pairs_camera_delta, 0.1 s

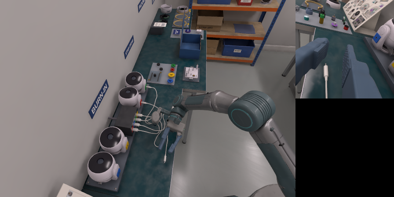R 68 234 833, -44 83 -34, -89 -35 30, 30. Base. Camera 866, -6 -66 -75

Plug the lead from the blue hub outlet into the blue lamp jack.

position x=+4 y=+23 z=+17 rotation rx=+0.8 ry=-4.2 rz=-10.4 | base forward=+0 left=+0 turn_left=+0.0
